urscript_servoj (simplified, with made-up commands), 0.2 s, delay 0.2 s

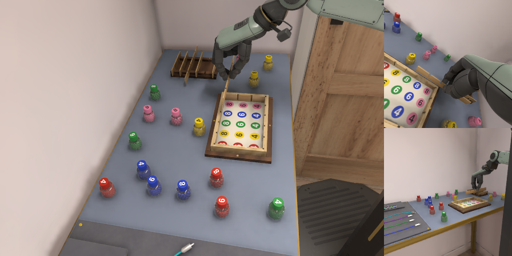R joints -53 -11 109 10 -57 -16, 307 379 95, 4 8 -100, 41 91 9, 0, tips 20 48 148, 30 65 149, 7 65 149, -13 50 69. Torso joints 758. Base. Camera -350 592 574, 70 -9 -71, -21 -97 -8
servoj([-0.9163, -0.1872, 1.8937, 0.1776, -0.9923, -0.2759])
rq_move(255)
set_thumb([0.020, 0.048, 0.148])
set_index([0.030, 0.065, 0.149])
set_middle([0.007, 0.065, 0.149])
set_ring([-0.013, 0.050, 0.069])
set_torso([0.758])
set_base([0.000, 0.000, 0.0000])

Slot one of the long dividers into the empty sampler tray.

servoj([-1.1922, -0.3322, 1.9994, -0.0346, -0.9368, 0.0513])
set_thumb([0.022, 0.065, 0.141])
set_index([0.029, 0.057, 0.146])
set_middle([0.007, 0.057, 0.145])
set_ring([-0.013, 0.052, 0.067])
